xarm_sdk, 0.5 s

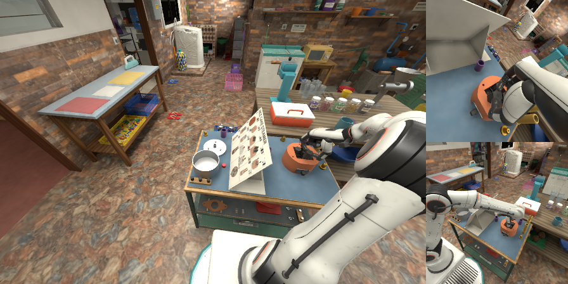R 571 -275 158, -3 0 -100, 88 48 -3, 13, tips 25 42 155, 26 88 156, 9 64 89, -14 61 79, -31 59 72. Base. Camera 22 165 730, 70 9 -71, 13 -99 0
arm.set_servo_cartesian([570.9, -275.0, 158.1, -178.5, -1.1, 118.5])
arm.set_gripper_position(78)
arm.move_thumb(24.6, 42.3, 154.5)
arm.move_index(25.6, 88.5, 156.4)
arm.move_middle(9.2, 63.9, 89.2)
arm.move_ring(-14.2, 61.1, 79.4)
arm.move_little(-31.0, 59.3, 71.9)
base.move(0.0, 0.0, 0.0)

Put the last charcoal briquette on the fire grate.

arm.set_servo_cartesian([594.7, -257.1, 125.6, -178.1, -0.8, 117.7])
arm.set_gripper_position(0)
arm.move_thumb(25.8, 58.2, 147.7)
arm.move_index(27.9, 73.5, 149.4)
arm.move_middle(9.3, 63.3, 89.5)
arm.move_ring(-14.4, 61.5, 79.1)
arm.move_little(-30.3, 59.0, 72.4)
base.move(0.0, 0.2, 0.0)
